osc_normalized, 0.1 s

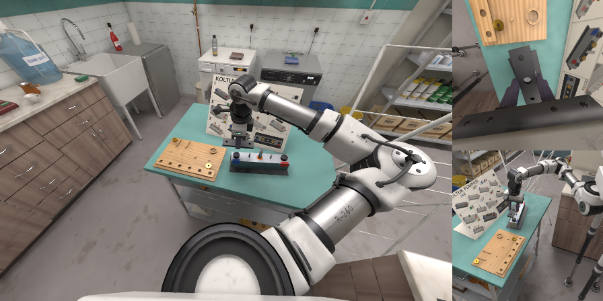R 672 -39 1026, 7 -1 -100, 99 -12 7, 36. Camera 248 2 1454, 66 1 -75, 2 -100 0

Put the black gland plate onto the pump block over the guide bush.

[-0.012, -0.131, -0.001, 0.007, 0.024, 0.024, 1.00]
